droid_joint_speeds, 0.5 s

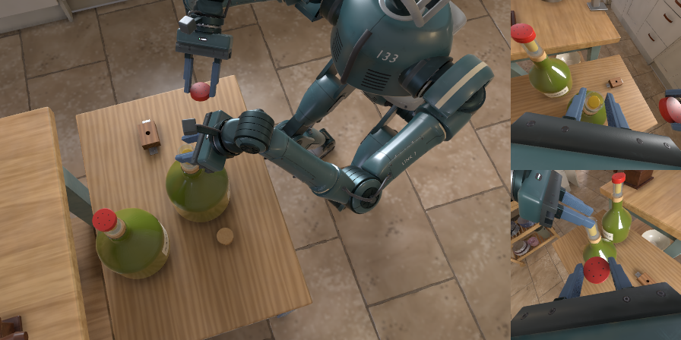R joints 69 40 -27 118 -106 97 21, 479 -151 336, 59 47 -66, 63 -78 0, 44. L joints 80 2 -38 74 -122 89 0, 588 -63 325, 42 -57 -71, -81 -59 0, 35. Torso joints 275. Base. Camera 722 306 1144, -24 -27 -93, -76 65 1

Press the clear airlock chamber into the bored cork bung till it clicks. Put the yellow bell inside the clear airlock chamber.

[0.01, 0.00, 0.00, 0.00, 0.00, 0.00, 0.00, 0.67, -0.05, 0.09, 0.08, 0.22, 0.02, 0.14, 0.06, 0.48, -0.001, 0.000, 0.000, 0.000]
